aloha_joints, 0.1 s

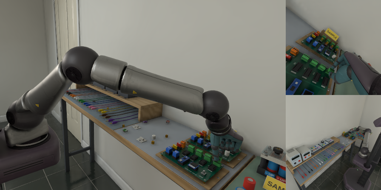R joints 70 55 28 52 11 52 -60, 517 -513 50, 5 0 -100, 100 -4 5, 1, tips 15 35 124, 16 56 125, 6 45 63, -10 43 56, -22 42 51. Torso joints 536. Base. Camera -24 -720 375, 65 72 -24, 75 -66 6
[1.215, 0.968, 0.491, 0.903, 0.195, 0.911, -1.056, 0.01, 0.015, 0.035, 0.124, 0.016, 0.056, 0.125, 0.006, 0.045, 0.063, -0.010, 0.043, 0.056, -0.022, 0.042, 0.051, 0.536, 0.000, 0.000, 0.000]

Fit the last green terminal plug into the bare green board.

[1.210, 0.953, 0.480, 0.933, 0.195, 0.865, -1.031, 0.00, 0.019, 0.061, 0.113, 0.021, 0.031, 0.113, 0.006, 0.045, 0.063, -0.010, 0.043, 0.056, -0.021, 0.041, 0.052, 0.536, 0.000, 0.000, 0.000]
